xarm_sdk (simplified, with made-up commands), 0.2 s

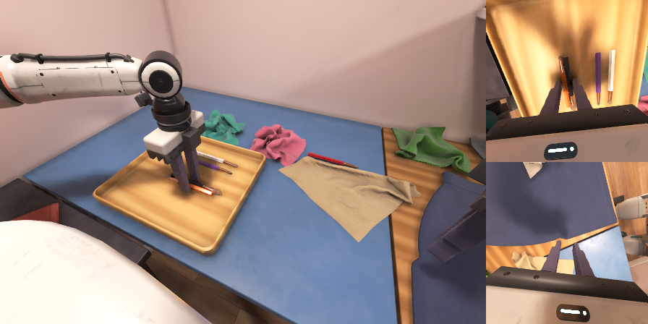R 436 -149 91, 0 0 -100, -90 44 0, 30. L 361 339 24, 0 0 -100, 99 12 0, 29. Base. Head 32 42. Camera 141 44 398, 63 39 -67, 53 -85 0
right.set_servo_cartesian([436.3, -149.1, 90.6, 180.0, 0.0, -116.1])
right.set_gripper_position(199)
left.set_servo_cartesian([361.2, 338.6, 24.0, -179.9, 0.0, 96.9])
left.set_gripper_position(195)
base.move(0.0, 0.0, 0.0)
head.move(32.0, 42.0)

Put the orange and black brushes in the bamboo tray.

right.set_servo_cartesian([436.4, -149.2, 90.5, 180.0, 0.0, -116.1])
left.set_servo_cartesian([361.2, 338.6, 24.1, -179.9, 0.0, 96.9])
left.set_gripper_position(232)
head.move(32.1, 42.0)
